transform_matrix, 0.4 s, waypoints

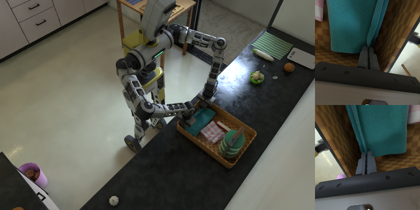R 439 -94 35, 0 -1 -100, 100 0 0, 2. L 437 121 35, 0 1 -100, -100 -1 0, 2. Base. Camera 836 -819 1386, -38 44 -81, 73 68 2
right matrix: -0.004 1.000 0.001 0.439 1.000 0.004 -0.008 -0.094 -0.008 0.001 -1.000 0.035; gripper: 0.002
left matrix: 0.006 -1.000 -0.004 0.437 -1.000 -0.006 0.006 0.121 -0.006 0.004 -1.000 0.035; gripper: 0.002
base: 0.000 0.000 0.000

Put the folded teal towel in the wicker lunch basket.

right matrix: -0.005 1.000 0.002 0.439 1.000 0.005 -0.008 -0.094 -0.008 0.002 -1.000 0.035; gripper: 0.024
left matrix: 0.005 -1.000 -0.003 0.437 -1.000 -0.005 0.005 0.121 -0.005 0.003 -1.000 0.035; gripper: 0.024
